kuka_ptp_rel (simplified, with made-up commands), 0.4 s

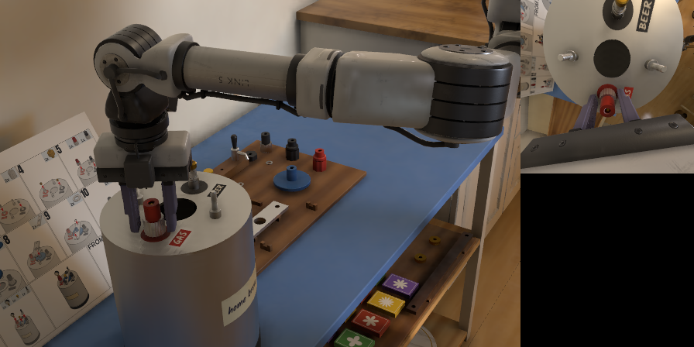R joints -87 102 90 86 78 90 -111, 654 394 280, 1 0 -100, -93 -38 -1, 36. Torso joints 631. Base. Camera 215 1001 776, 36 -78 -51, -92 -39 -5

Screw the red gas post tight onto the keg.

GRIP(0.2)
